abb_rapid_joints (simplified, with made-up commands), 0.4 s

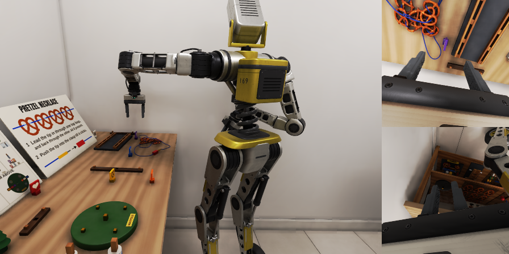R joints -23 15 -25 133 14 -82 121, 250 -74 819, 25 37 -89, -97 6 -25, 25. L joints 92 53 -109 75 96 -73 -6, 509 373 927, 0 0 -100, 44 90 0, 77. Torso joints 466. Base. Camera -699 646 1208, 85 -45 -27, -46 -89 4
T_ROB_R: MoveAbsJ [-23.2,15.0,-25.5,133.2,14.2,-81.7,121.5], v10, fine, tool0;
T_ROB_R: g_MoveTo 24.6;
T_ROB_L: MoveAbsJ [91.6,53.5,-109.2,74.7,95.9,-72.7,-5.7], v10, fine, tool0;
T_ROB_L: g_MoveTo 77.0;
Set_torso [466.0];
Set_base [0.0,0.0,0.0];

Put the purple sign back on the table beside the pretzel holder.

Stop;
